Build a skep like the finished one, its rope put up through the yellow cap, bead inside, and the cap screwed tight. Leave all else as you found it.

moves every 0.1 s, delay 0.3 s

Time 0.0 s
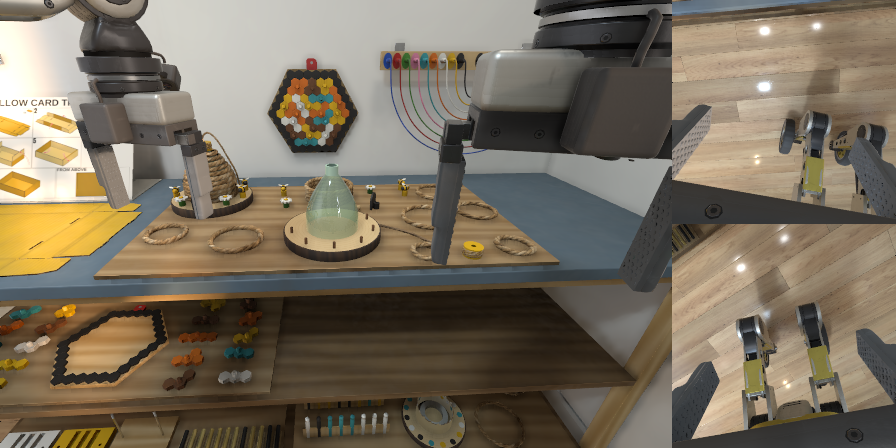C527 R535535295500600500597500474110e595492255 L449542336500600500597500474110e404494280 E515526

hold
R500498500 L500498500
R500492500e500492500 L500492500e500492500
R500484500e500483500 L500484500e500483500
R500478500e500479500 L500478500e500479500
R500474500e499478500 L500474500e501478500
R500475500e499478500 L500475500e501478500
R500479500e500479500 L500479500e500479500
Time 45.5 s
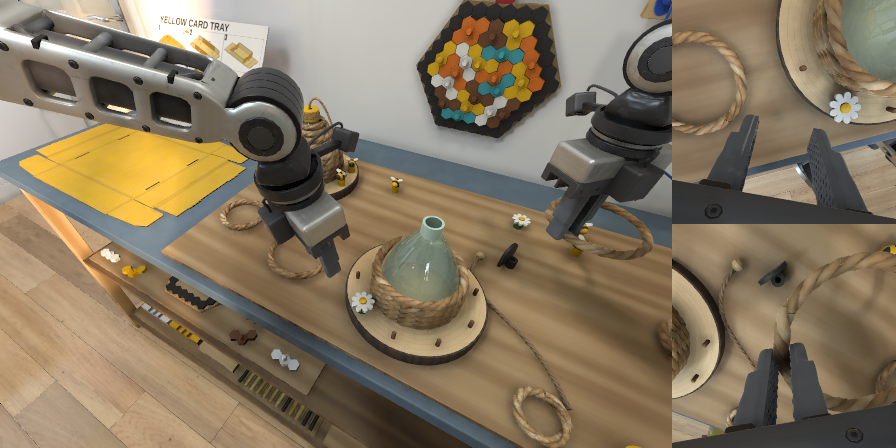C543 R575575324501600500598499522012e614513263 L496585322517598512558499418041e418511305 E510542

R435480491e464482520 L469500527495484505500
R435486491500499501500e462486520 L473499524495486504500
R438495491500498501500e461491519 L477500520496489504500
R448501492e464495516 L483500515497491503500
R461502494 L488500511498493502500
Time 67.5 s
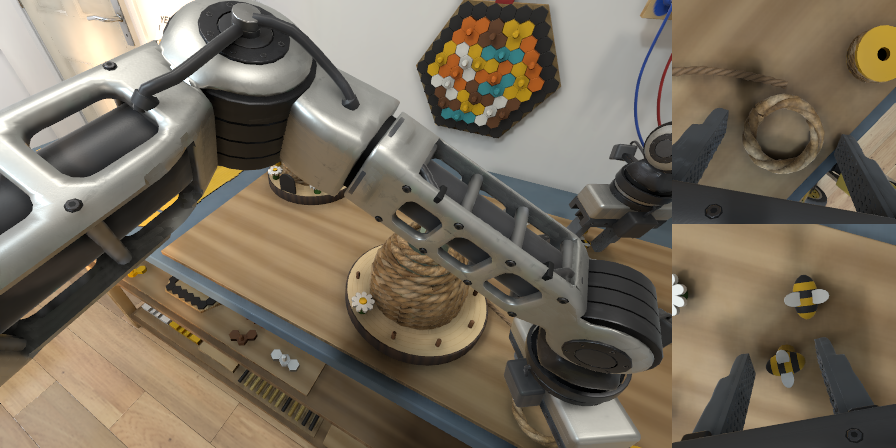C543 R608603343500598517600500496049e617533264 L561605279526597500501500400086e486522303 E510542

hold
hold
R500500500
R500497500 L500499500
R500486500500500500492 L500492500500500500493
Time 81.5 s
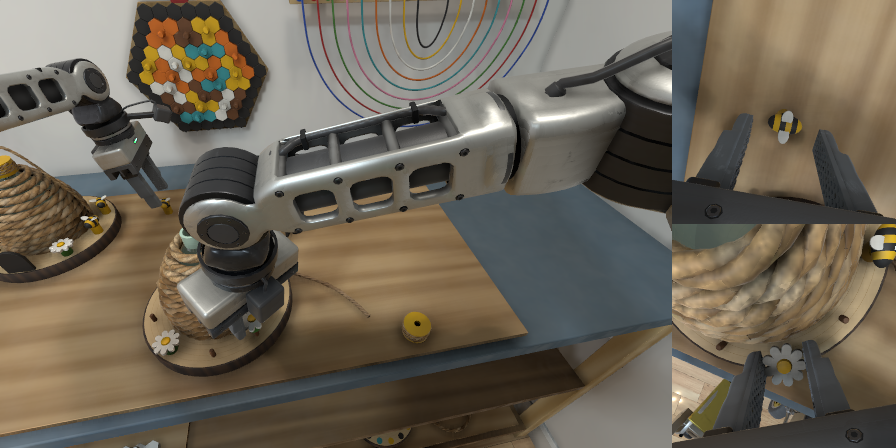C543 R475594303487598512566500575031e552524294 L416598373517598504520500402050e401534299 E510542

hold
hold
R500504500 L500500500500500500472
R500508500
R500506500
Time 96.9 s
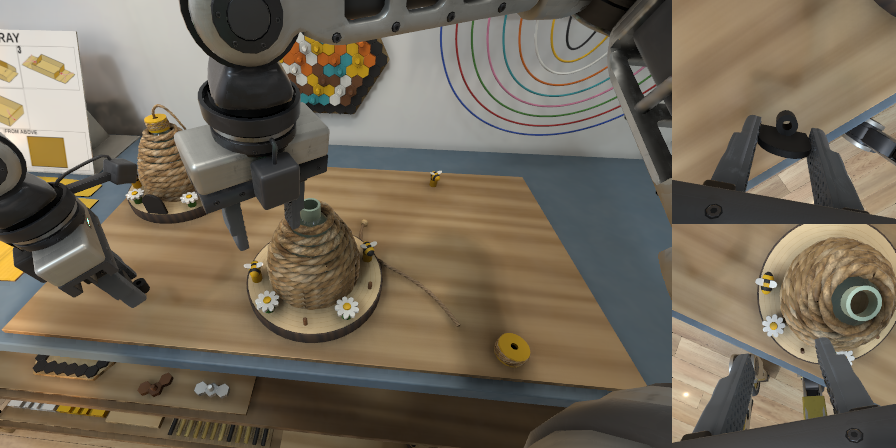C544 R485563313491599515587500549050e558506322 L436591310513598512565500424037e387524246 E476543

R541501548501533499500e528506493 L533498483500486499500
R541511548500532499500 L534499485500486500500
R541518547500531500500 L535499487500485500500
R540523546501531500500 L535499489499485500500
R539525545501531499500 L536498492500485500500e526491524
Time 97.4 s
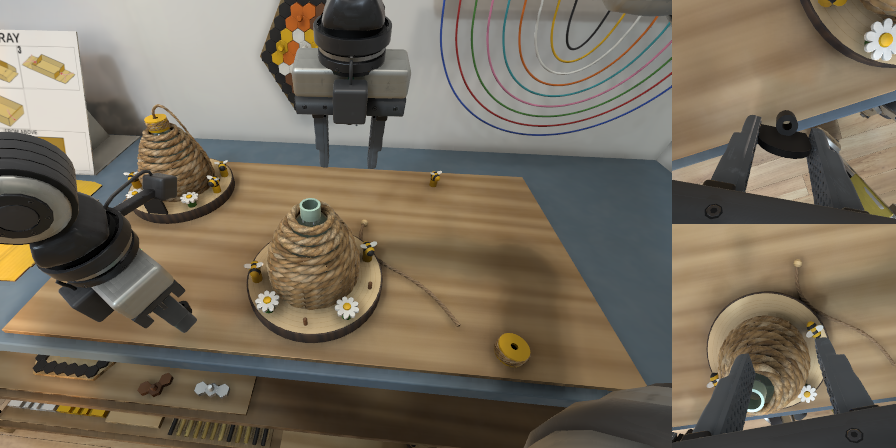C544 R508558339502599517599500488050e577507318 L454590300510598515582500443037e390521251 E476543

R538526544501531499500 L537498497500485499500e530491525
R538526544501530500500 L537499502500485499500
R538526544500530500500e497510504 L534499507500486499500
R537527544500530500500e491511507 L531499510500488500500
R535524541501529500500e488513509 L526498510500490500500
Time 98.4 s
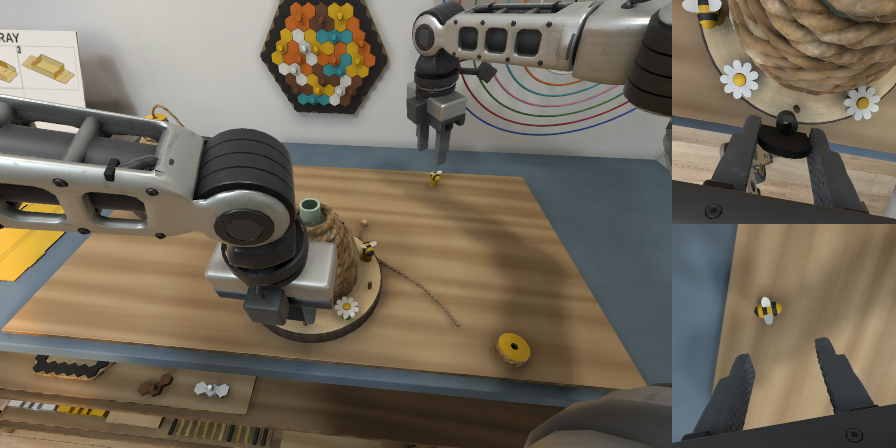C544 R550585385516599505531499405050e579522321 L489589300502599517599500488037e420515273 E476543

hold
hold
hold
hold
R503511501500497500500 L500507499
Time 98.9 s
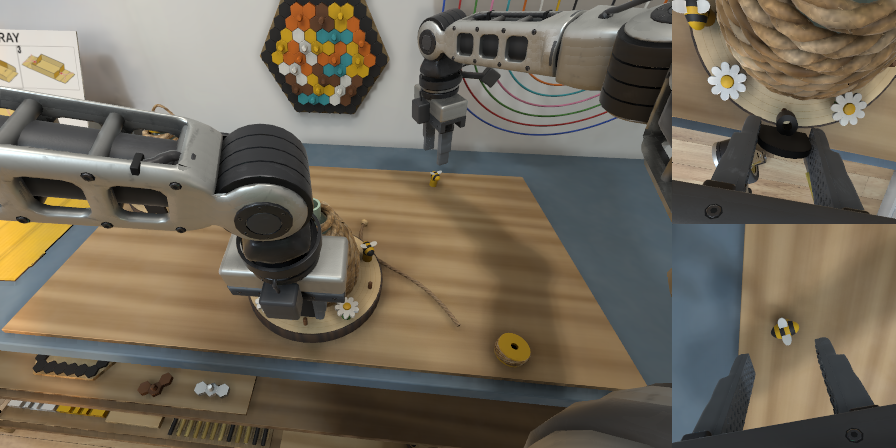C544 R553587389517598504523500403050e576524323 L491589301502598517599499490037e422516274 E476543

R505521501500495500500 L501514499500501501500
R506526501500496500500 L501514499
R505524501 L501509499
R504521501 L500507500
R503517501 L500507500
R501510500 L500504500
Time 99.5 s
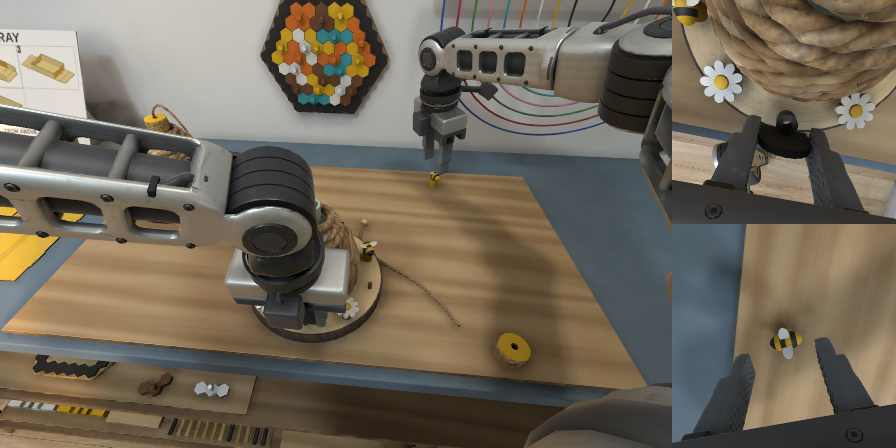C544 R555594390517598505528500404050e577528323 L491593301502599517599500489037e423518275 E476543

R500503500
hold
hold
R500500500500500500472 L500504500
L500508500
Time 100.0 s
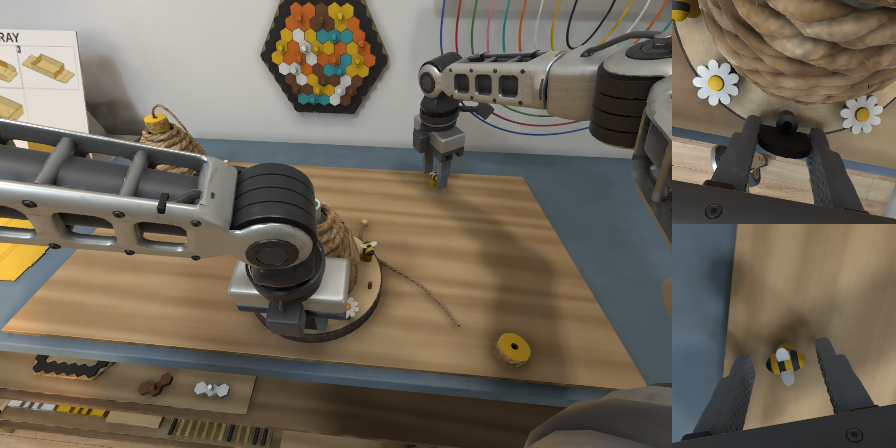C544 R556602390517598505528500404050e577531323 L491596301502598517599500489037e423519276 E476543

L500506500
L500502500
hold
R500500500500500500492
hold
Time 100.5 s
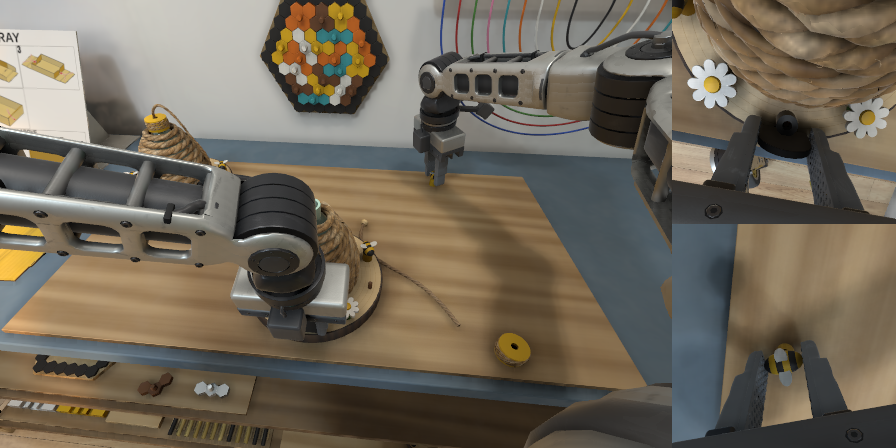C544 R556602390517598505528500404028e577531323 L491598301502598517599500489037e424521276 E476543

hold
L500500500500500500510
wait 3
R500493500 L500497499
R500480500 L500492499
R495471492500492500500e511483494 L499487498
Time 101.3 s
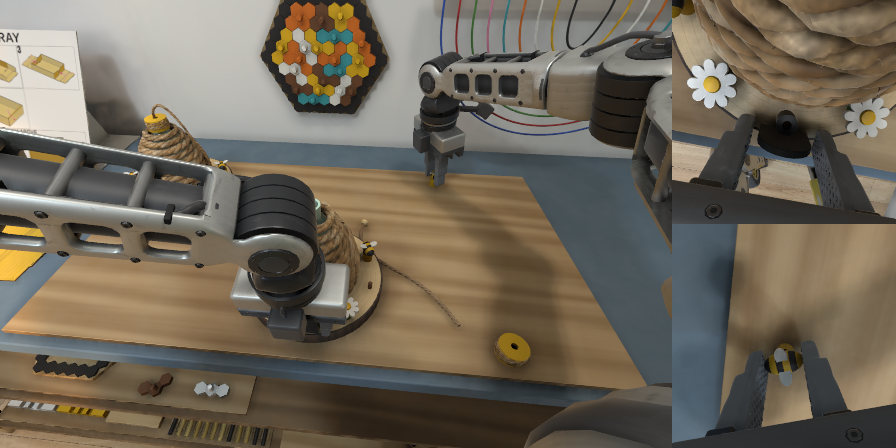C544 R556602390517598505528500404028e577531323 L491598301502598517599500489047e424521276 E476543

R487468477500478500500e523480489 L499483497
R480472465500465500500e531483483 L499480495
R475479457499458500500e530489482 L499476492
R472483453499454500500e527495483 L495474490
R471484452499453500500e522497485 L490473488
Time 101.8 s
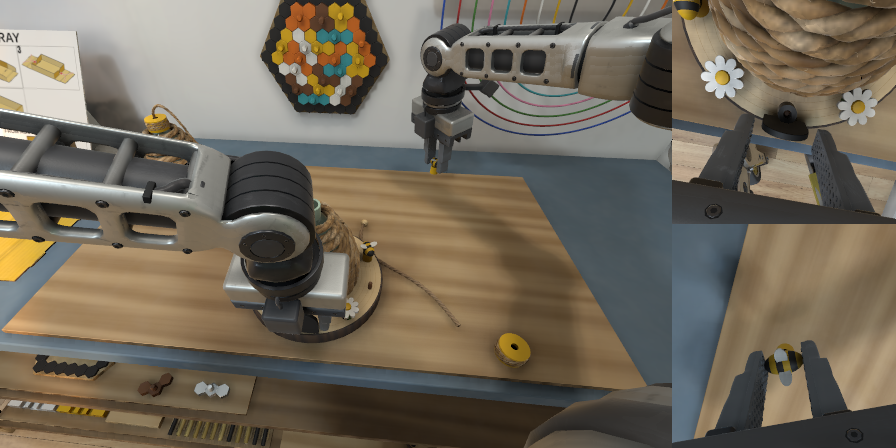C544 R552589383515598509549501413028e582525320 L491591299502598517599500489047e423518275 E476543

R471485451499453500500e516498488 L487474487
R471485451499453500500e514498489 L485476487
R471487451499453500500e510498492 L486479489
R471490451499453500500e506498495 L488483491
R472497453499453500500e502498498 L491487493
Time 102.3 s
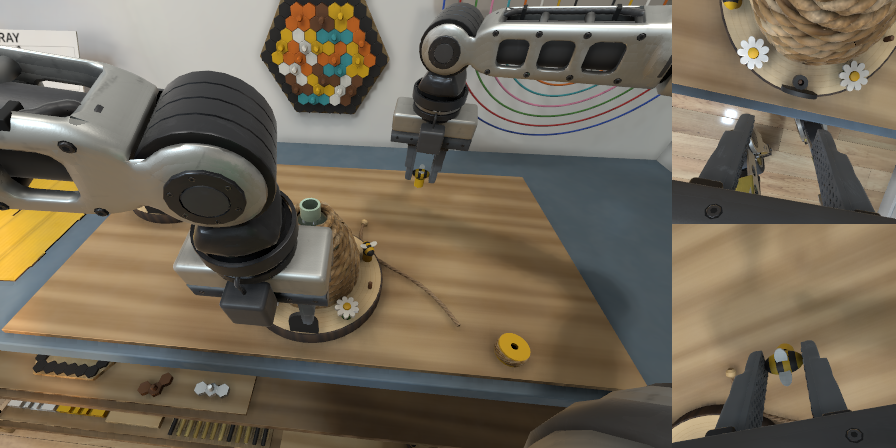C544 R535579355502598518600500491028e597521310 L485576293502598517599500489047e415509268 E476543

R472505453499453500500 L493490495
R474514455499454500500 L496494497
R477523459499456500500
R481524467499464501500 L500500500
R486518476500474501500
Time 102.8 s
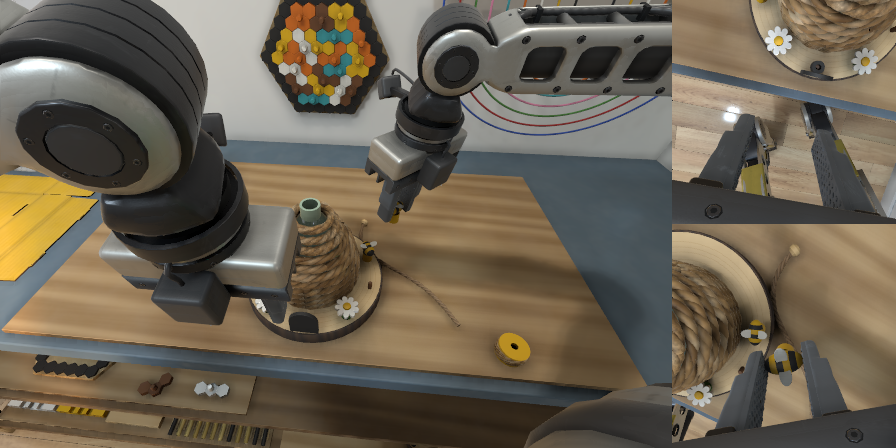C544 R520579329488598513570499572028e598521310 L481569289502598517599500489047e410505264 E476543

R492511486500485500500
R497504494500494500500
R500501499
hold
hold
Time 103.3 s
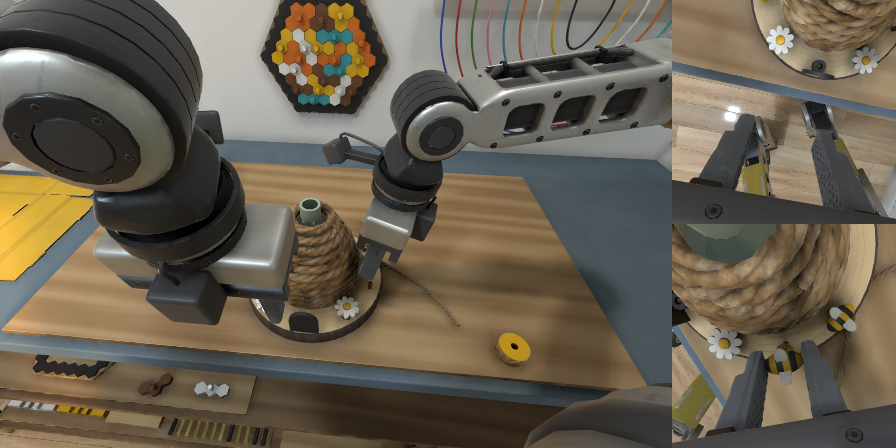C544 R514587318484598506534500594028e594524313 L481569289502598517599500489047e410505264 E476543

R501507500500501500500e499499500
R501513500500502500500
R500512500
R500510500
R500508500
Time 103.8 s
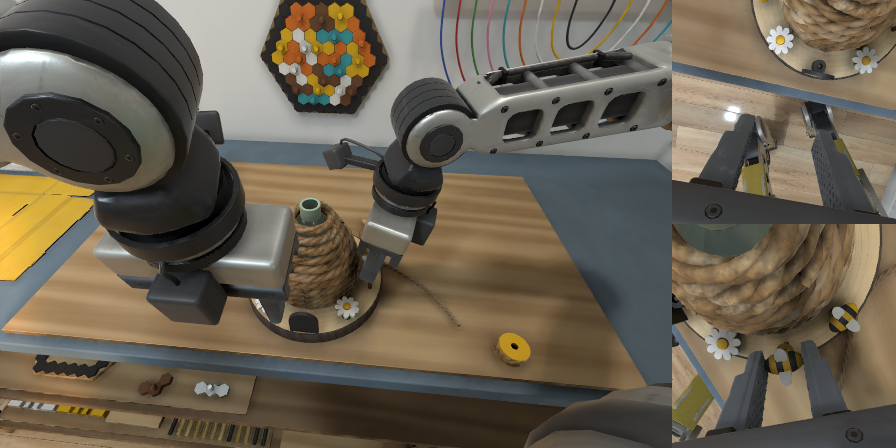C544 R514590318484598506535500594028e594524313 L481569289502598517599500489047e410505264 E476543

R500506500
R500503500
hold
hold
R501505500
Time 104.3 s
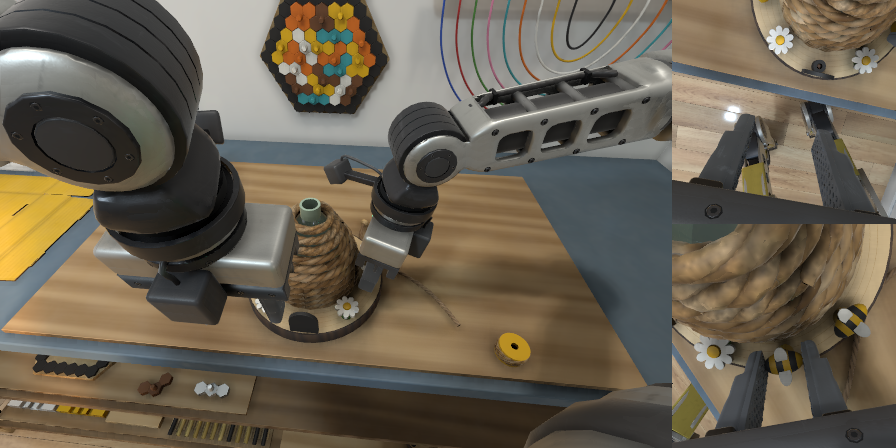C544 R514594318484598506535500594028e594525314 L481569289502598517599500489047e410505264 E476543

R501508500
R500506500
hold
hold
R500501500500500500510
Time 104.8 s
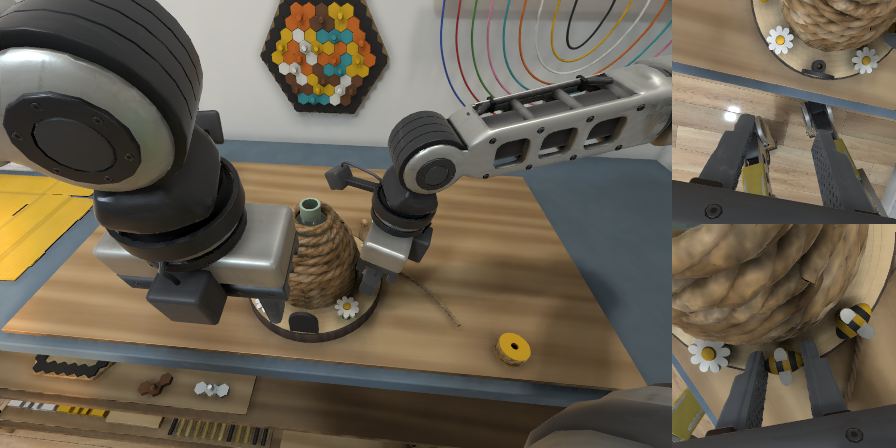C544 R514596318484598506535500594028e593526314 L481569289502598517599500489047e410505264 E476543

hold
hold
hold
R500495500
R501487500
R504480499
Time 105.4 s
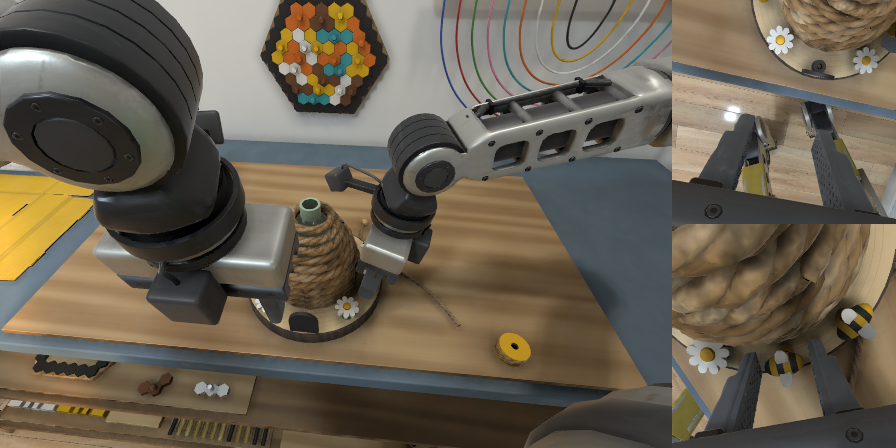C544 R514596318484598506535500594038e593526314 L481569289502598517599500489047e410505264 E476543

R506475498
R506475497
R506480498
R505488499
hold
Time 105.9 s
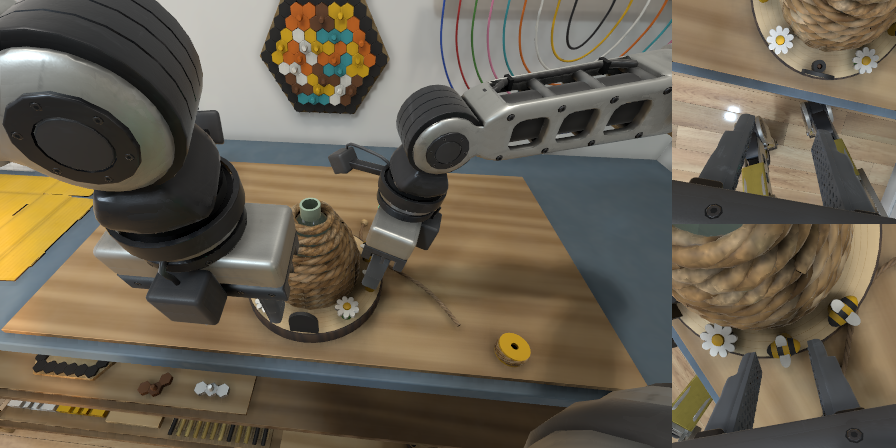C544 R516588317484598507535500594038e596524312 L481569289502598517599500489047e410505264 E476543

hold
hold
B500500496
B500500486
B500500472
R501500499 B500500459
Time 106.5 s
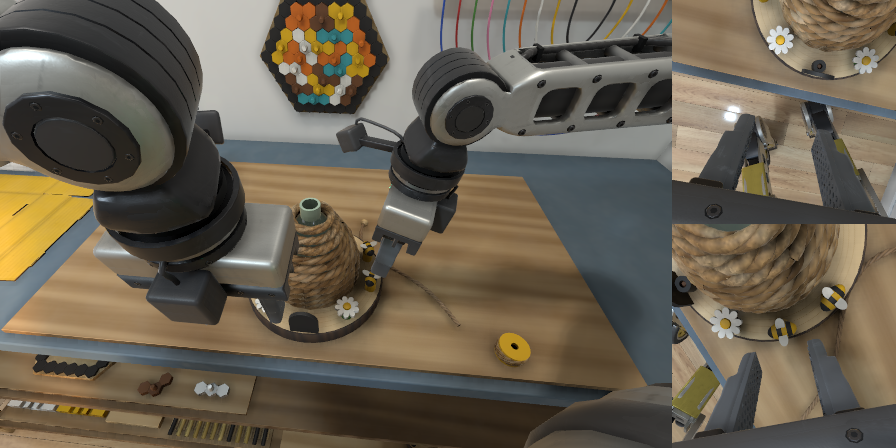C544 R518582316484598507535500594038e599523309 L481569289502598517599500489047e410505264 E476543

B500500447
L501500500 B500500438
R501500500500501500500 B500500431
B500500429
B500500429
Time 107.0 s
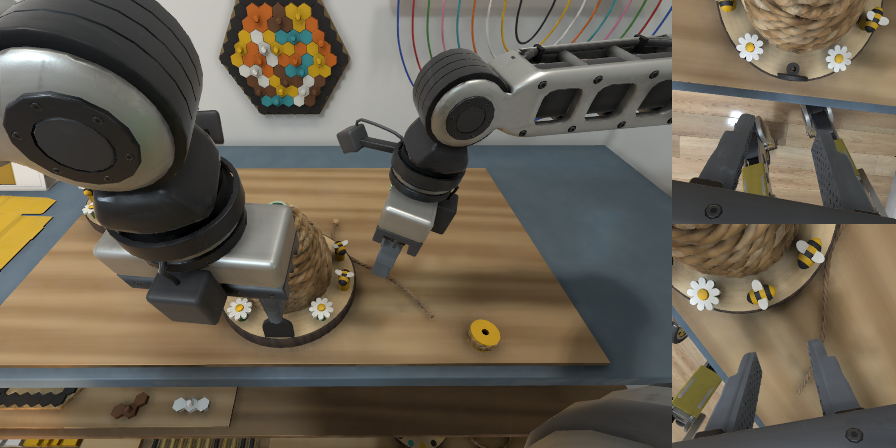C544 R518582316484598507535500594038e599523310 L481569289502598517599500489047e410505264 E476543

B500500433
B500500440
B500500450
R499500500 B500500462
B500500475
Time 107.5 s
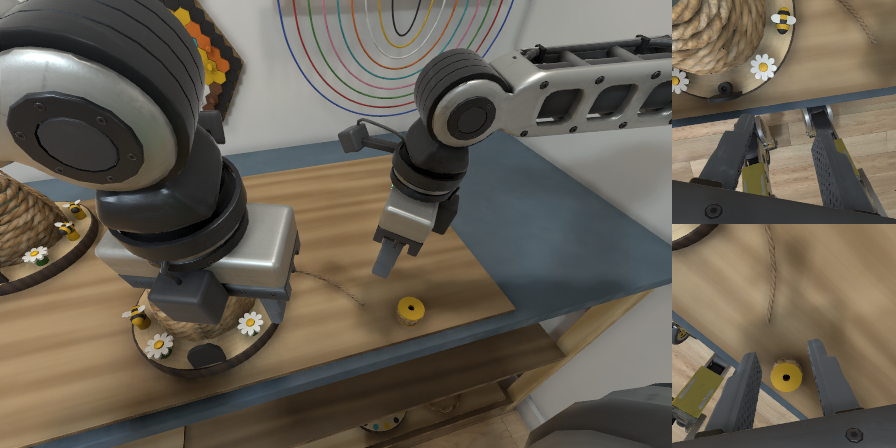C544 R518582316484598507536500593038e601523307 L481569289502599517599500489047e411505266 E476543

L499500500 B500500489
R499500500500499500500
hold
hold
hold
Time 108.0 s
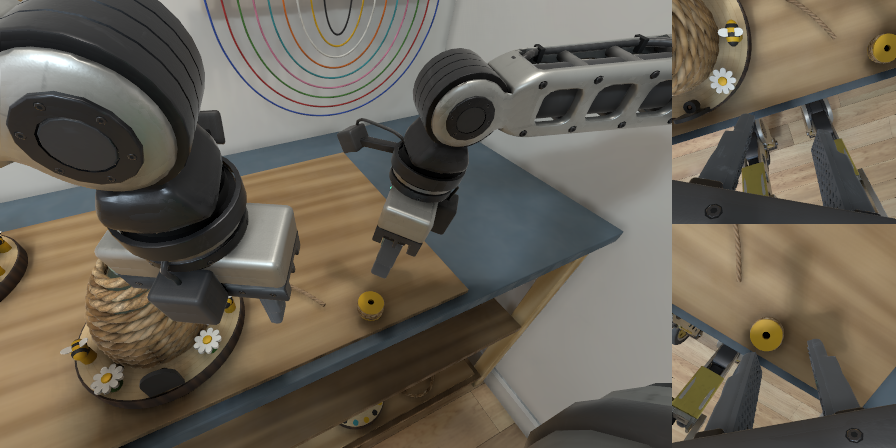C544 R518582316484598507536500593038e598523310 L481569289502598517599500489047e410505264 E476543

R498504498499507497521 L494500495
R496508495497515495500 L487500490
R495511492496521493500 L482500487
R495512490495525492500 L482500485
R494510491495522493500 L484500487
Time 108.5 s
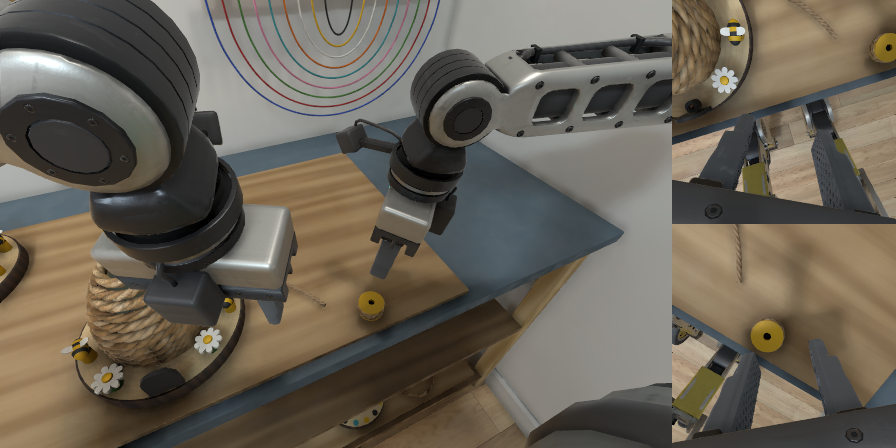C544 R517584316487599506542500591059e595522312 L479569287502598517599500489047e407506262 E476543

R496508494496515495500 L488500491
R498504497498508498500 L494500495
hold
R500500500
hold
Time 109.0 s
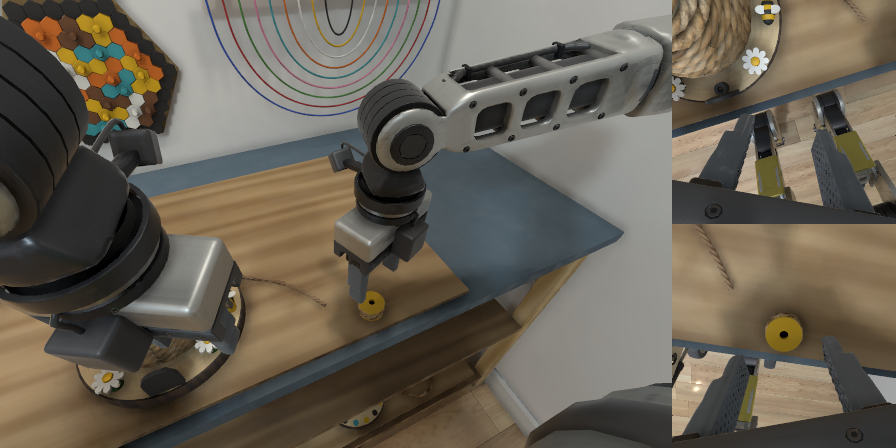C544 R514589311500600501571500570059e585521318 L471569281502598517599500489047e400506255 E476543

R500502500
R500511500
R500521501e497506503
R501524501e496507503
R500524500e496508503
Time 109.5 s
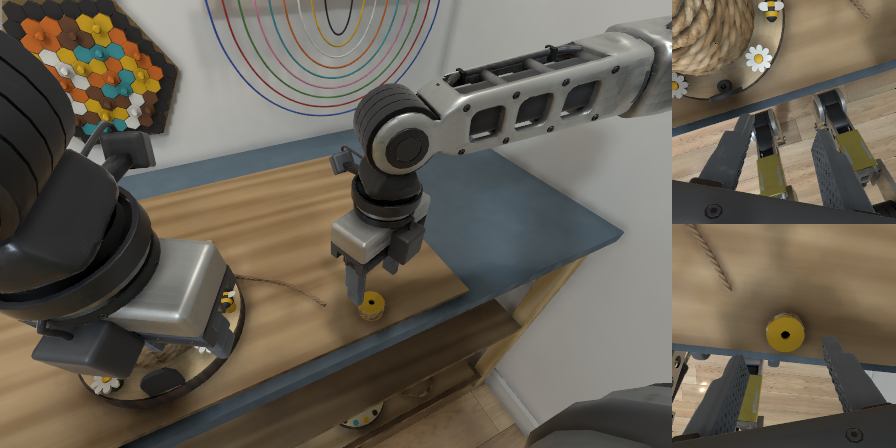C544 R514591311500600501572500569059e585522319 L471569281502598517599500489047e400506256 E476543

R500521500
R500517500
R500510500
hold
hold
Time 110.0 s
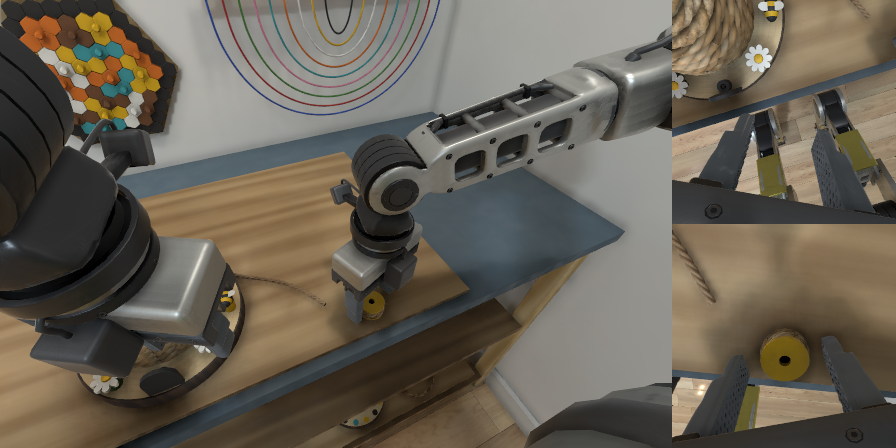C544 R514602312500600500572500569059e583525320 L471568281502599517599500489047e400506255 E476543

hold
hold
R500500500500500500470 L500500500500500500473
hold
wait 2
R500498500 L501501501500499500500
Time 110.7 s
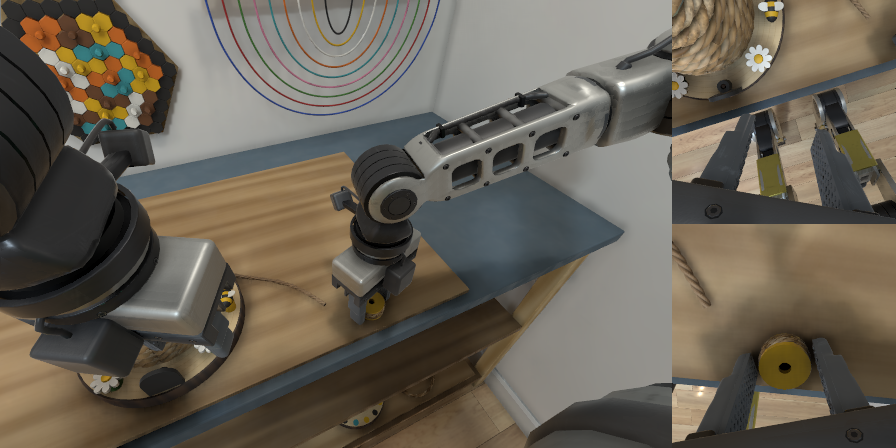C544 R514604312500600501572500569036e583527320 L471568281502598517599500489031e400506255 E476543

R500488500500500500492 L505506509499492500500
R503477501 L510511518497483500500
R520475504 L516518529496473500500
R537478507 L521524538495466499500e536506531
R551487509 L526527543494461498500
